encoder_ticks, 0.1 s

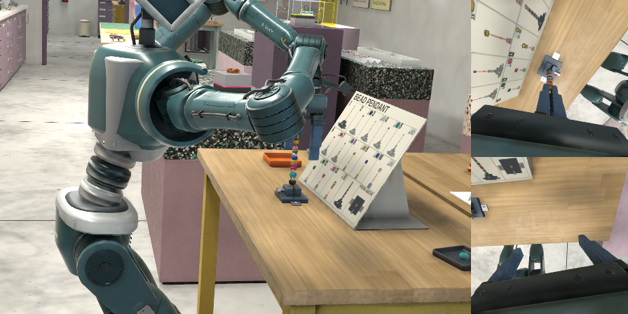R joints 116 78 -89 131 -67 107 -123, 297 -301 1054, 0 -1 -100, 0 -100 1, 110. L joints 138 -2 -131 89 -33 63 152, 424 -23 1026, 0 0 -100, -100 -7 0, 4. Torso joints 358. Base. Camera -395 -1645 1383, 36 90 -23, 93 -36 6
3371,2935,1039,3542,1281,3262,645,110,3616,2026,557,3063,1670,2768,3772,4,358,0,0,2048

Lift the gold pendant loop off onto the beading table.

3371,2934,1039,3542,1281,3262,645,110,3619,2032,562,3061,1668,2778,3757,0,358,0,0,2048
